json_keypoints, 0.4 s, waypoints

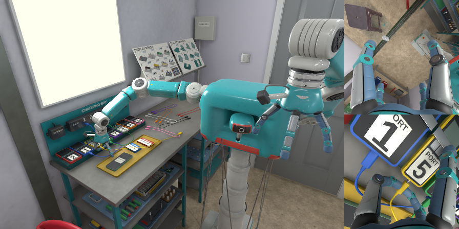R 384 -707 32, -2 -20 -98, -100 6 1, 4, tips 0 -8 109, 93 0 111, 0 9 109, -93 0 111. L 538 218 488, 0 -1 -100, 0 -100 1, 126, tips 0 73 123, 73 0 123, 0 -73 123, -73 0 123. Base. Camera 1023 223 741, -75 -50 -42, -55 84 -2
{"right": {"points": [386.3, -683.5, 149.2, 396.1, -708.2, 31.5, 372.3, -706.8, 31.6], "thumb": [0.0, -8.0, 109.1], "index": [93.5, 0.0, 111.0], "middle": [0.0, 9.2, 109.4], "ring": [-92.6, 0.0, 111.1]}, "left": {"points": [538.1, 219.1, 607.6, 538.5, 145.4, 488.0, 538.4, 291.5, 487.2], "thumb": [0.0, 72.7, 123.1], "index": [72.8, 0.0, 123.1], "middle": [0.0, -72.7, 123.1], "ring": [-72.8, 0.0, 123.1]}, "base": [0.0, 0.0, 0.000]}

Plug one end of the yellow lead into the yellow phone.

{"right": {"points": [384.9, -688.1, 151.9, 393.4, -713.0, 34.4, 373.4, -711.8, 34.4], "thumb": [0.0, 13.7, 86.4], "index": [86.7, 0.0, 116.3], "middle": [0.0, -21.7, 70.5], "ring": [-84.2, 0.0, 117.1]}, "left": {"points": [538.1, 218.4, 607.7, 538.3, 145.3, 487.7, 538.2, 291.4, 487.7], "middle": [0.0, -72.8, 123.1]}, "base": [-0.2, 0.0, 0.000]}
